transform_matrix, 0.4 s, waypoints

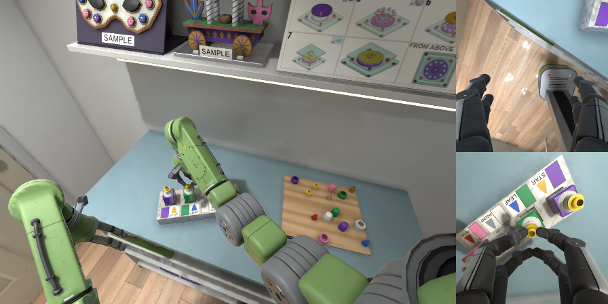R 600 54 144, 0 3 -100, 56 82 3, 11, tips 19 -13 146, 18 14 146, -18 7 144, -18 -5 144. L 396 334 166, 0 0 -100, 0 -100 0, 126, tips 18 74 147, 18 -74 147, -18 -74 147, -18 74 147. Base. Head -10 45. Camera 114 -13 776, 70 -12 -71, -17 -98 0
right matrix: -0.825 0.565 0.004 0.600 0.565 0.825 0.030 0.054 0.013 0.027 -1.000 0.144; gripper: 0.011; thumb: 0.019 -0.013 0.146; index: 0.018 0.014 0.146; middle: -0.018 0.007 0.144; ring: -0.018 -0.005 0.144
left matrix: 1.000 -0.001 -0.001 0.396 -0.001 -1.000 0.000 0.334 -0.001 0.000 -1.000 0.166; gripper: 0.126; thumb: 0.018 0.074 0.147; index: 0.018 -0.074 0.147; middle: -0.018 -0.074 0.147; ring: -0.018 0.074 0.147
base: 0.000 0.000 0.000
head: -0.173 0.784

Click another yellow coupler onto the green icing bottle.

right matrix: -0.825 0.565 0.006 0.598 0.564 0.825 0.030 0.053 0.012 0.028 -1.000 0.128; gripper: 0.000; thumb: 0.019 -0.005 0.142; index: 0.018 0.000 0.140; middle: -0.018 0.001 0.142; ring: -0.018 0.002 0.141
left matrix: 1.000 -0.001 0.000 0.395 -0.001 -1.000 0.000 0.334 0.000 0.000 -1.000 0.166
